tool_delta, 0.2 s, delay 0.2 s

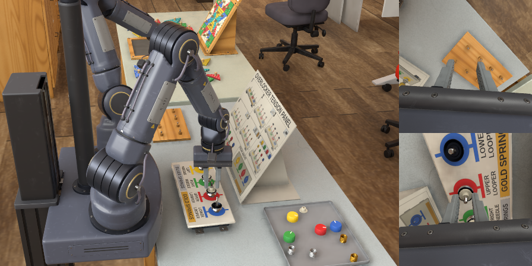R 50 906 1313, 0 100 0, -100 0 -3, 21. L -129 797 1697, 0 100 0, -74 0 67, 39. Base. Camera 1839, 1 49 87, 100 -1 0

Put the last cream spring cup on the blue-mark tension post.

R533468469499496494503 L500500500 B500500500
